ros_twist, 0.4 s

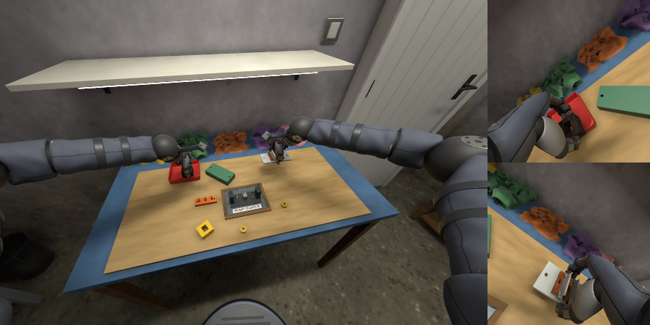R 649 -155 110, 0 0 -100, 99 17 0, 53, tips 15 13 124, 23 81 125, 7 81 126, -10 43 56, -22 41 51. L 609 212 81, -1 0 -100, -99 -16 1, 35, tips 16 -21 124, 24 -71 125, 7 -70 125, -10 -42 56, -22 -41 51. Base. Head -2 43. Camera 133 -2 563, 73 -2 -69, -3 -100 0

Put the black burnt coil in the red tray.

right_twist: {linear: {x: 0.000, y: 0.000, z: 0.000}, angular: {x: 0.00, y: 0.00, z: 0.00}}
right_gripper: {position: 0.038}
right_thumb: {thumb_x: 0.000, thumb_y: 0.000, thumb_z: 0.000}
right_index: {index_x: 0.000, index_y: 0.000, index_z: 0.000}
right_middle: {middle_x: 0.000, middle_y: 0.000, middle_z: 0.000}
right_ring: {ring_x: 0.000, ring_y: 0.000, ring_z: 0.000}
right_little: {little_x: 0.000, little_y: 0.000, little_z: 0.000}
left_twist: {linear: {x: 0.009, y: 0.021, z: -0.011}, angular: {x: 0.00, y: 0.00, z: 0.00}}
left_gripper: {position: 0.020}
left_thumb: {thumb_x: 0.000, thumb_y: 0.000, thumb_z: 0.000}
left_index: {index_x: 0.000, index_y: 0.000, index_z: 0.000}
left_middle: {middle_x: 0.000, middle_y: 0.000, middle_z: 0.000}
left_ring: {ring_x: 0.000, ring_y: 0.000, ring_z: 0.000}
left_little: {little_x: 0.000, little_y: 0.000, little_z: 0.000}
cmd_vel: {linear: {x: 0.000, y: 0.000}, angular: {z: 0.000}}
head: {pan: 0.00, tilt: 0.00}
